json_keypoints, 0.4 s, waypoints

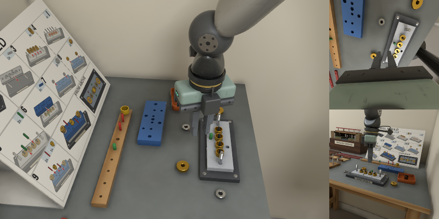R 512 -157 80, 1 0 -100, -94 -34 -1, 18. Base. Camera 546 321 532, 7 -76 -64, -100 -9 0
{"arm": {"points": [511.3, -156.6, 199.9, 529.9, -150.4, 80.1, 494.5, -163.3, 79.8]}, "base": [0.0, 0.0, 0.000]}

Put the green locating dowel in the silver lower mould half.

{"arm": {"points": [613.0, -147.9, 202.5, 625.2, -132.9, 82.6, 602.0, -162.5, 82.4]}, "base": [0.0, -0.1, 0.000]}
